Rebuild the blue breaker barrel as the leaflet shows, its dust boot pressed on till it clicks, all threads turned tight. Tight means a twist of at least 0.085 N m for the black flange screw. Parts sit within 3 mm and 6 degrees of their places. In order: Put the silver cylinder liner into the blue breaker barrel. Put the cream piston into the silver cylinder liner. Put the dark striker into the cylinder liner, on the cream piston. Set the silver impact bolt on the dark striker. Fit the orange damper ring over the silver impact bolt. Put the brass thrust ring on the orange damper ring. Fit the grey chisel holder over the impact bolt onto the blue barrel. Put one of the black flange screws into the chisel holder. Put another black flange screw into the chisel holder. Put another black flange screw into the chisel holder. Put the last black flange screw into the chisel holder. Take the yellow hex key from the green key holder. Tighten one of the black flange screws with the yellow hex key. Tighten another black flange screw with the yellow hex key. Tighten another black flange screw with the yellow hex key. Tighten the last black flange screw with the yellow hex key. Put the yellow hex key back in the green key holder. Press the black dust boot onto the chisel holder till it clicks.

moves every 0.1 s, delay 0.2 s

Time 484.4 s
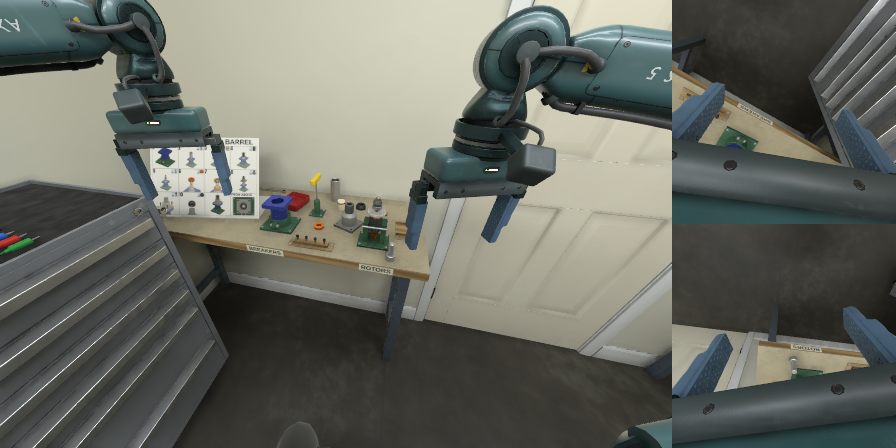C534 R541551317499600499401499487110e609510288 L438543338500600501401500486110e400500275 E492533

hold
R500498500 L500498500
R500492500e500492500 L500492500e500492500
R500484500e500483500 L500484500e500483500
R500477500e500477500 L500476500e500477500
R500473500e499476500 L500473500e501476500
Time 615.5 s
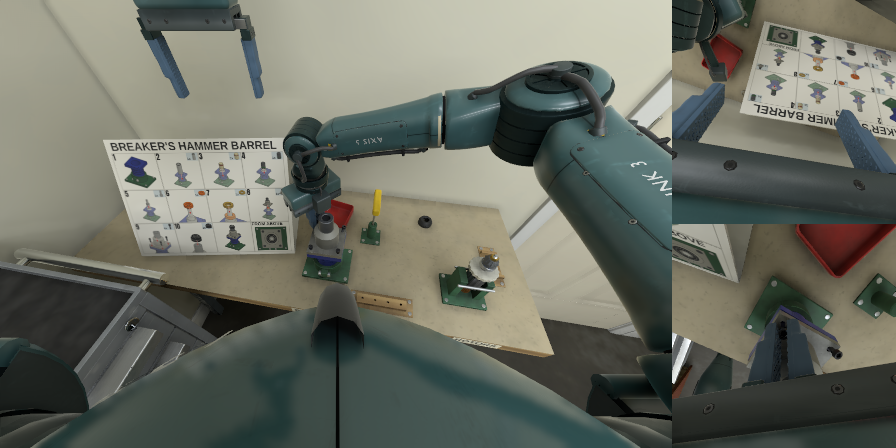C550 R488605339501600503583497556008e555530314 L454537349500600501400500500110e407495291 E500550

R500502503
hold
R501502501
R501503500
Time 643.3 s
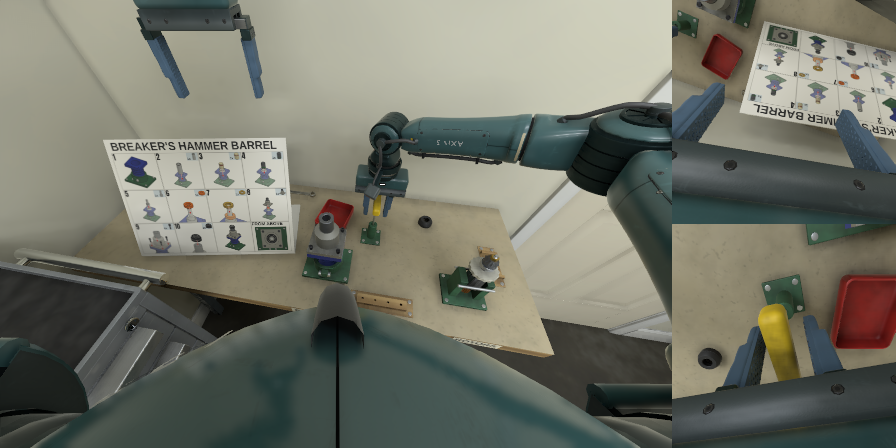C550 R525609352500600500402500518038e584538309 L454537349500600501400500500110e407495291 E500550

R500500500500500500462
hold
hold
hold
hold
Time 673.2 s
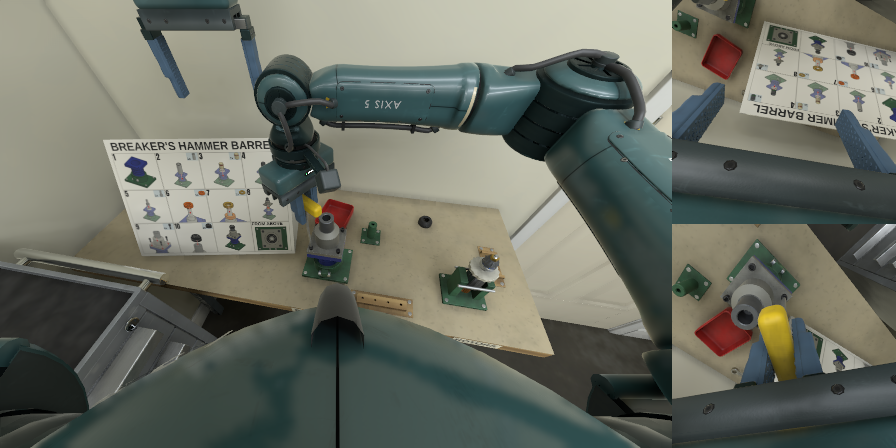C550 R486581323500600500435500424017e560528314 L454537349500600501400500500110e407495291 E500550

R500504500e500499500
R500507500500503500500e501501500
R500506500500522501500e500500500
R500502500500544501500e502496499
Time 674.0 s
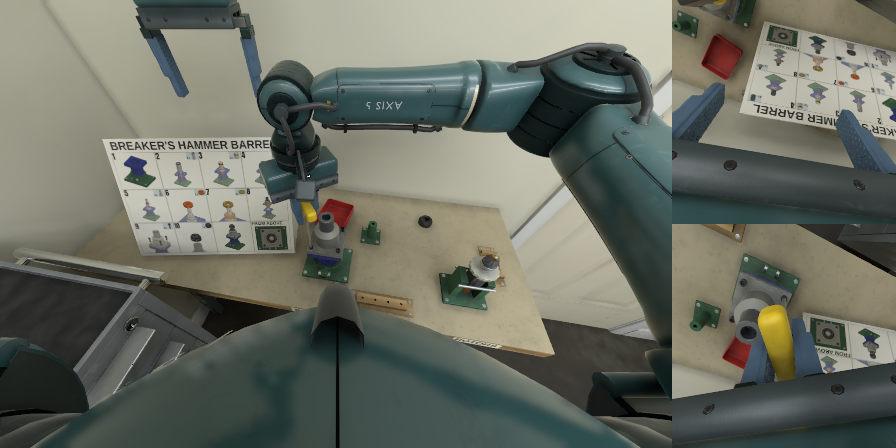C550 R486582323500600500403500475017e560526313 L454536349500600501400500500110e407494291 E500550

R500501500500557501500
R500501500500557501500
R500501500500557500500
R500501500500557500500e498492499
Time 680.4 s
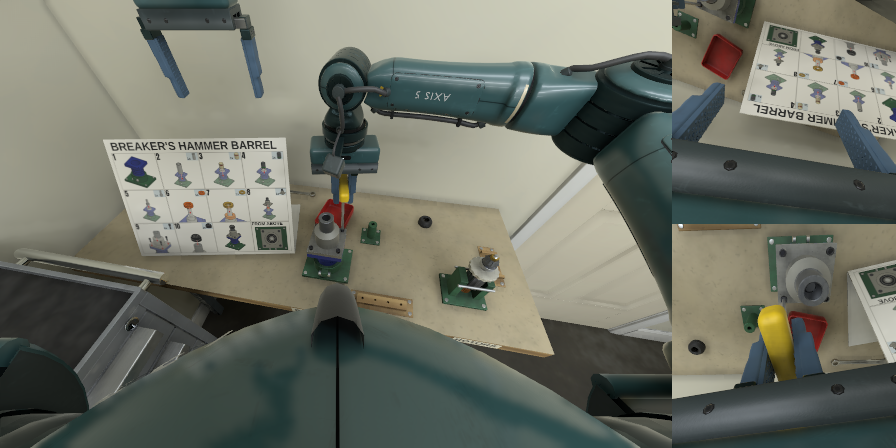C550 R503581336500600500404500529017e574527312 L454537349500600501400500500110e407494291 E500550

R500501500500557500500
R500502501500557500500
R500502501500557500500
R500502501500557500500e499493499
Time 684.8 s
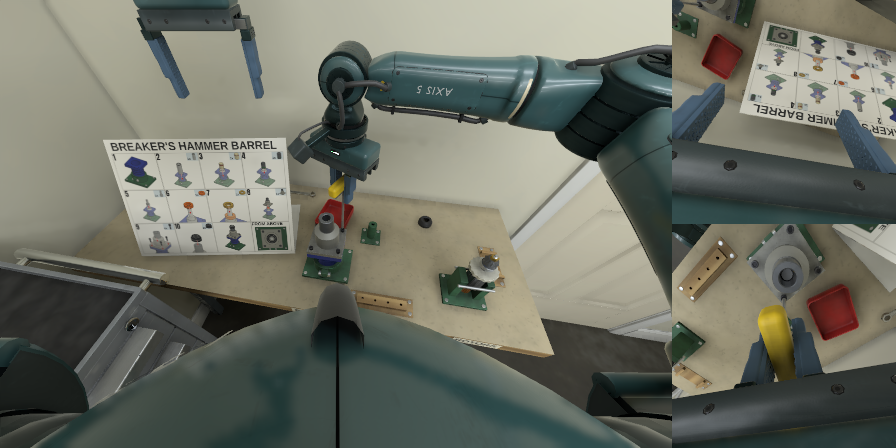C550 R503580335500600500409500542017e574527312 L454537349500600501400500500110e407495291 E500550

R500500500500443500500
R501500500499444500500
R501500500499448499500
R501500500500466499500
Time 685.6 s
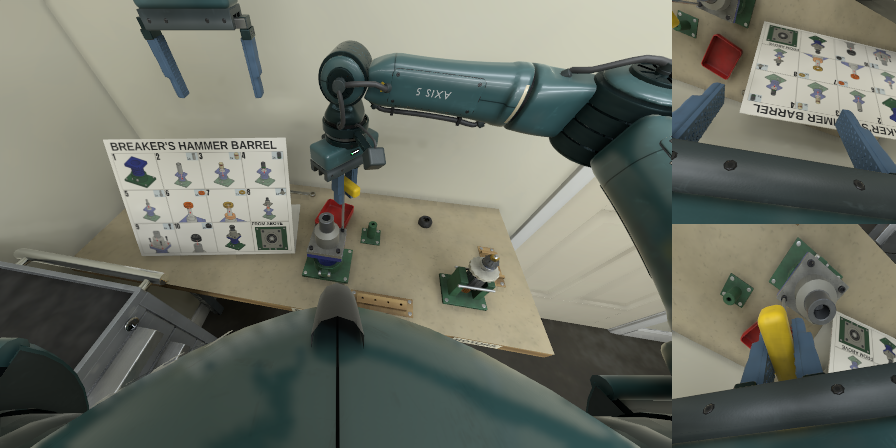C550 R504580335501600499422500438017e574529312 L454537349500600501400500500110e407495291 E500550

hold
R500504500
R500507500500503499500
R500506500500522500500
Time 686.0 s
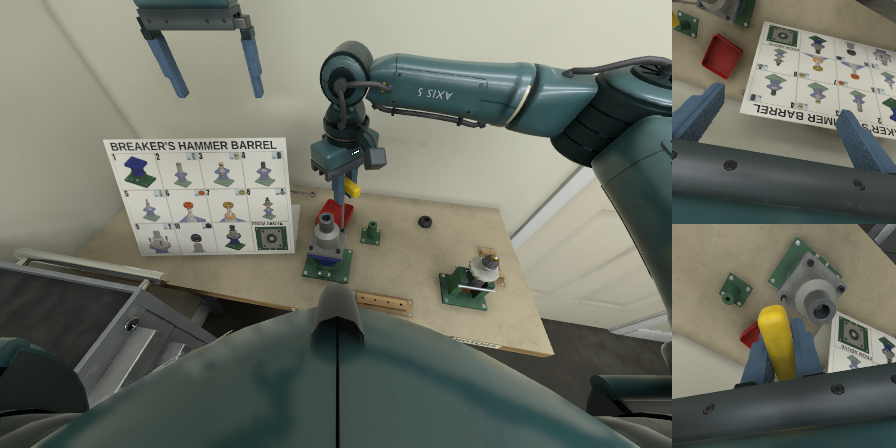C550 R504581335500600499422500437017e574529312 L454537349500600501400500500110e407495291 E500550

R499503500500543500500
R499501500500554500500
R499501500500556500500e501495499
R499501500501556501500
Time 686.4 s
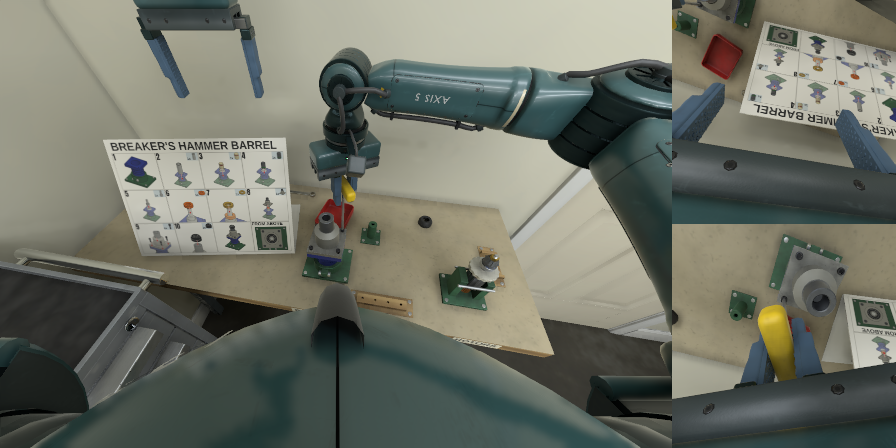C550 R503582336500600499400500493017e574530312 L454537349500600501400500500110e407495291 E500550

R499501500501556500500
R499501500500556500500
R499501501500557500500
R500501501500557501500e501494499
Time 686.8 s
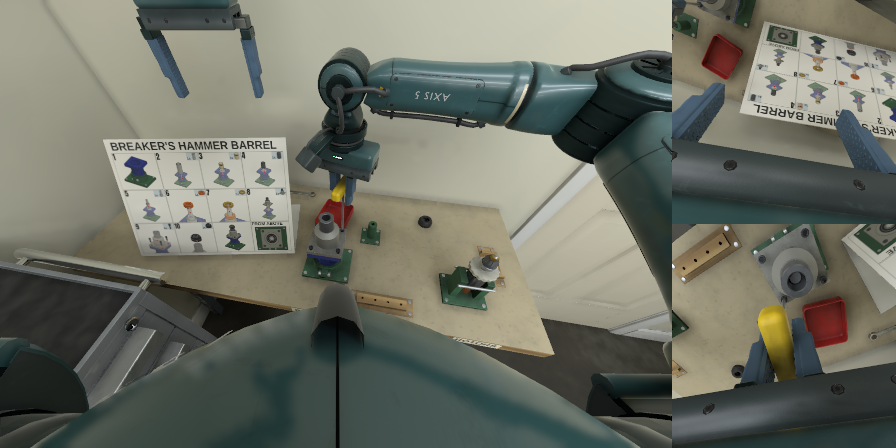C550 R503582336500600500420500560017e574528312 L454537349500600501400500500110e407495291 E500550

R500501501501556501500
R500501501501556500500
R500501501500556500500
R501501501500556500500
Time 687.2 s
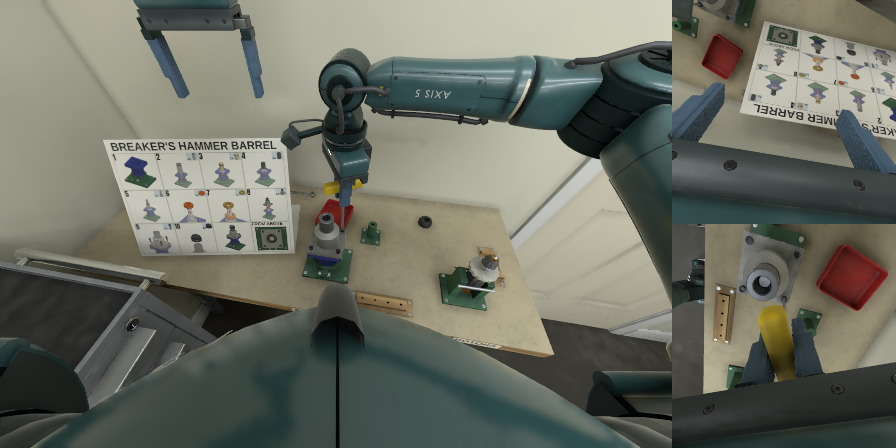C550 R503582336500600500500500600017e574526312 L454537349500600501400500500110e407495291 E500550

R501501501500556500500
R501501501500557500500e498492499
R501501501500557500500
R501501500500557500500
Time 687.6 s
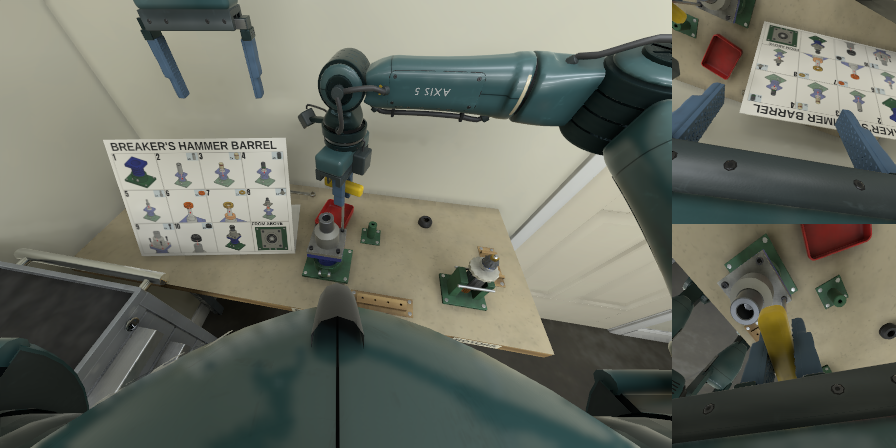C550 R503582336500600500565500576017e573524311 L454537349500600501400500500110e407495291 E500550

R502501500500556500500
R502501500500556500500
R502501500500557500500
R501501500500557500500e498490498
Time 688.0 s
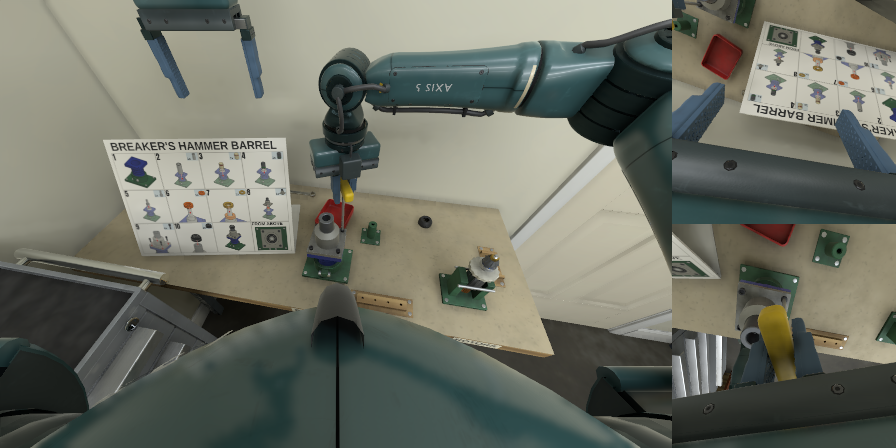C550 R504582337500600500600500495017e573521311 L454537349500600501400500500110e407495291 E500550

R501501499500556499500
R501501499500556499500
R501501499500556500500
R502501499500557500500
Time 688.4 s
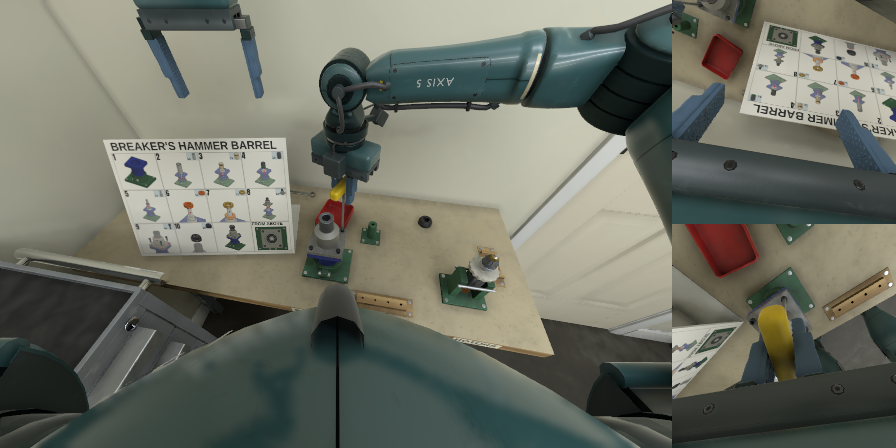C550 R504582336501600500572500431017e573517310 L454537349500600501400500500110e407495291 E500550

R501501499500553500500
R501497499500534500500
R500493500500509499500
R500493500500479499500
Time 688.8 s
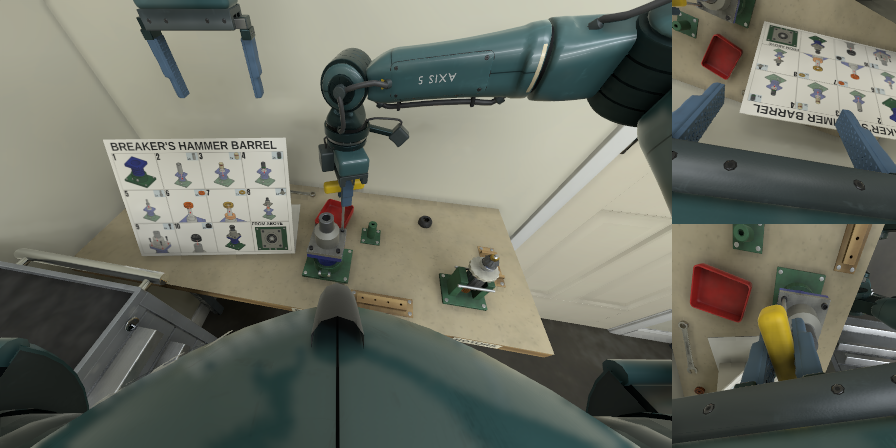C550 R504581336500600500510500401017e573515309 L454537349500600501400500500110e407495291 E500550

R499497501500457499500
R500500501499446500500
R499500501499444500500
R499499501500444500500
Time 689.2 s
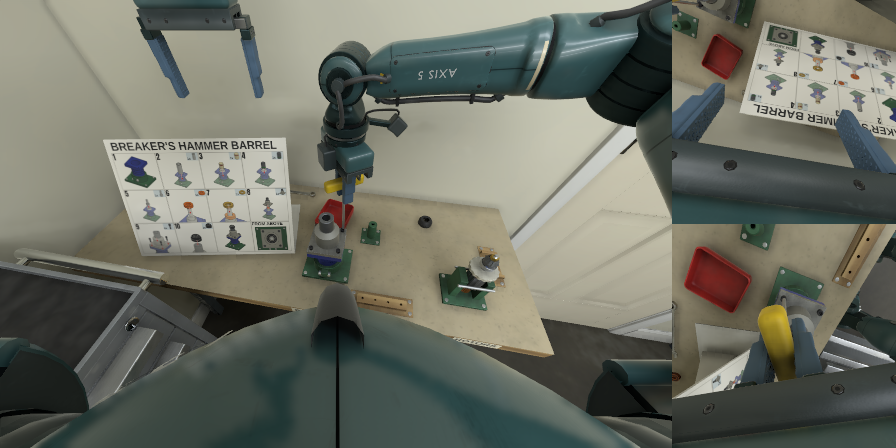C550 R504580336501600499565499424017e573517310 L454537349500600501400500500110e407495291 E500550

R499500501500443500500
R499500501500444500500
R499500501500443500500
R499500500500444499500
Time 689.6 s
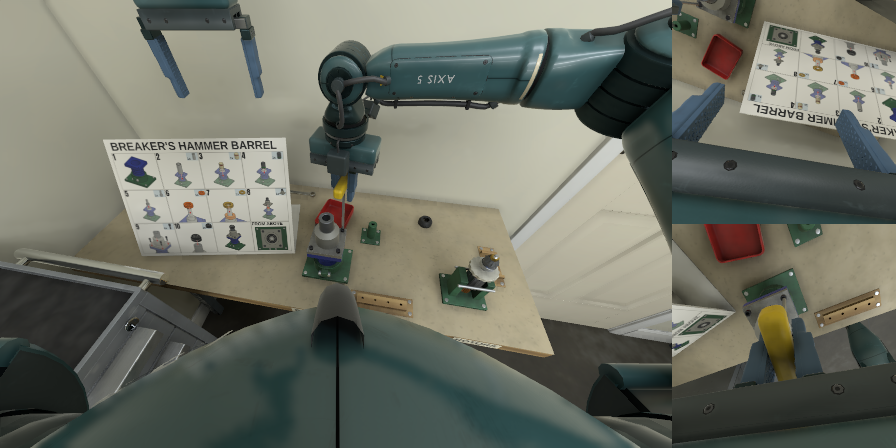C550 R504580337500600500599500485017e573520311 L454537349500600501400500500110e407495291 E500550

R499500499500443499500
R498500499499443499500
R499500499499443500500
R499500499499444500500e501502500
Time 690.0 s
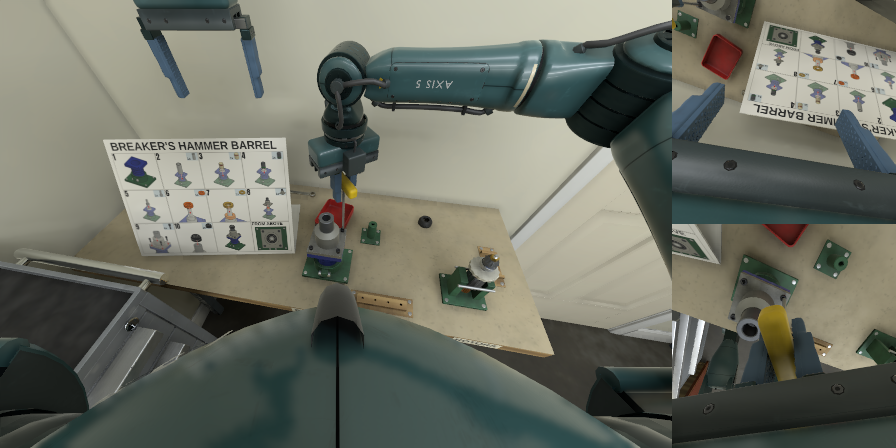C550 R503580336501600501578499562017e573523311 L454537349500600501400500500110e407495291 E500550

R500500499500444500500
R499499499500444500500
R500500499499444499500
R500500499499444499500
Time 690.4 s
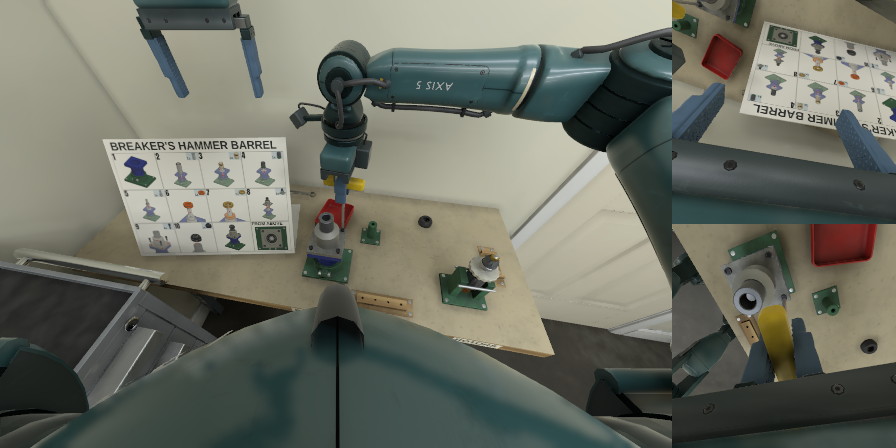C550 R503580336500600501509499600017e574524311 L454536349500600501400500500110e407495291 E500550

R500500499499443500500
R500500499500443500500
R501500499500443500500
R501500499500444499500
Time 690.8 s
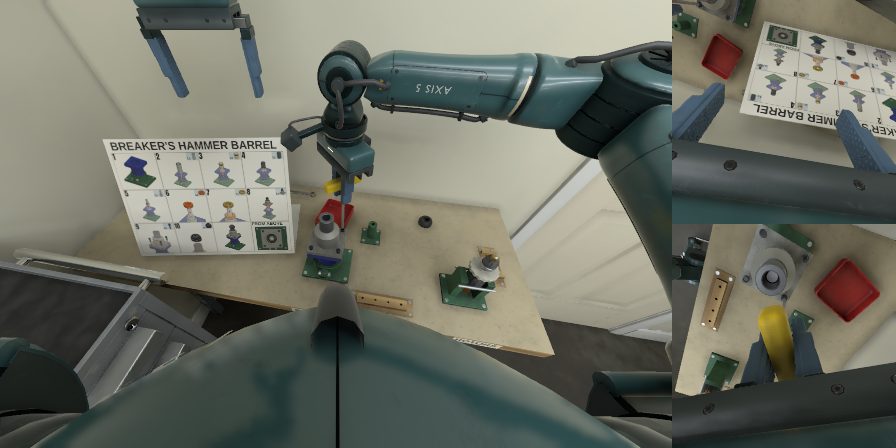C550 R503580336500600500426500568017e574527312 L454536349500600501400500500110e407495291 E500550

R501500499499443499500
R500500499499443499500
R501500500499444500500
R501500500500444500500
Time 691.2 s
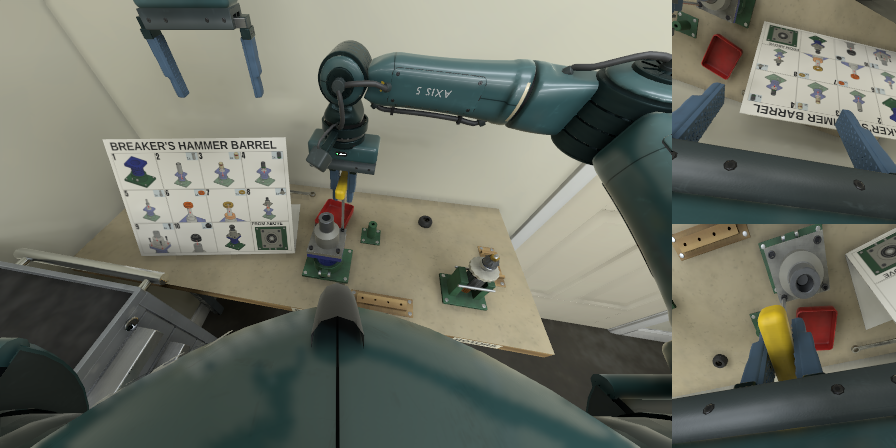C550 R503580335500600499400500502017e574529312 L454536349500600501400500500110e407495291 E500550

R501500501500447500500
R501500500500466500500
R500500500500487500500
hold
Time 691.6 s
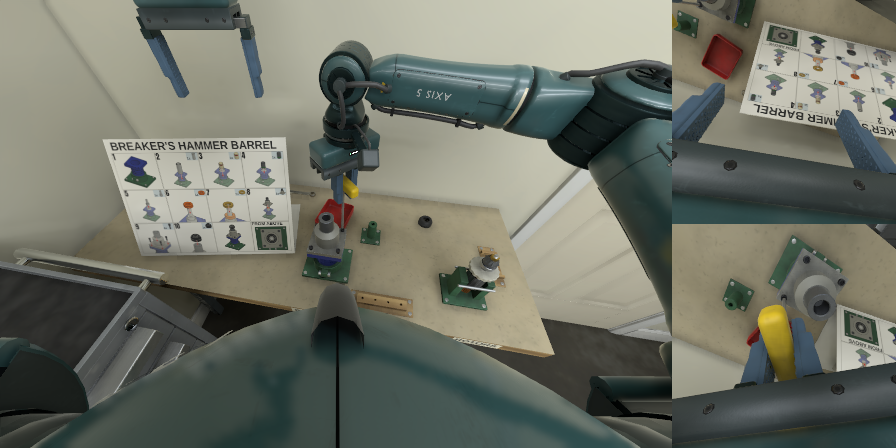C550 R504580335500600499421500438017e574530312 L454536349500600501400500500110e407495291 E500550

hold
R501504500500500499500
R501508500500503500500
R500507500500522500500e500499500
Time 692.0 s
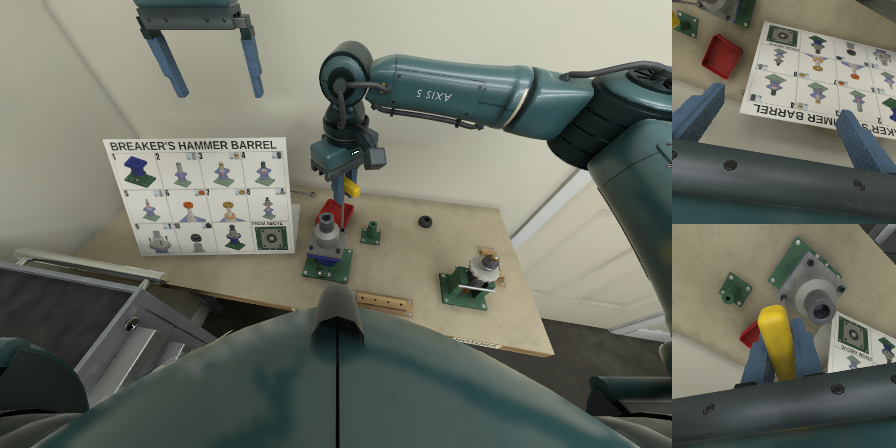C550 R504581335501600500422500437017e574530312 L454536349500600501400500500110e407495291 E500550

R499502500500543500500e498494500
R499501500500555500500
R499501500500556500500
R499501500501556500500
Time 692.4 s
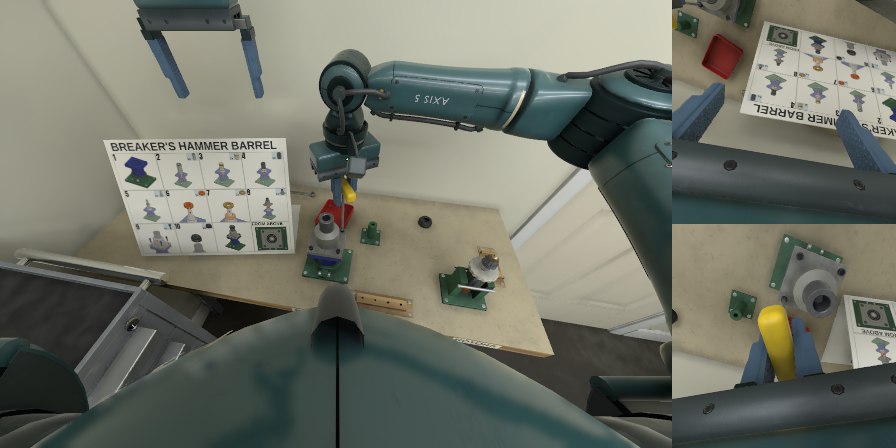C550 R504582336500600499401500483017e574529312 L454537349500600501400500500110e407495291 E500550

R499501500501557500500
R499501500501557500500
R500501501500556501500
R500501501500556501500
